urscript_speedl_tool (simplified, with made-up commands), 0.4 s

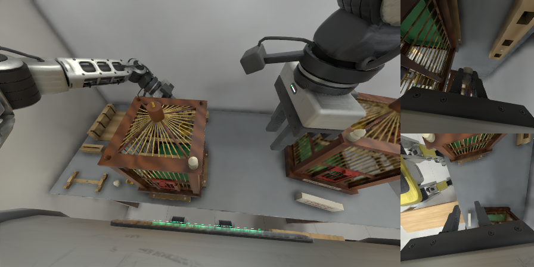R 147 216 147, 1 100 0, 9 0 100, 34. L -85 402 405, 68 71 -18, 26 0 97, 19. Base. Head 4 55. Camera 564, 0 82 58, 100 0 0

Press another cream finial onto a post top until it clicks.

right: speedl(in_tool([0.000, 0.000, 0.000, 0.00, 0.00, 0.00]), a=5)
right: rq_move(176)
left: speedl(in_tool([-0.254, -0.008, -0.105, 0.30, -0.01, 0.32]), a=5)
left: rq_move(255)
set_base([0.000, 0.000, 0.000])
set_head([0.00, 0.00])
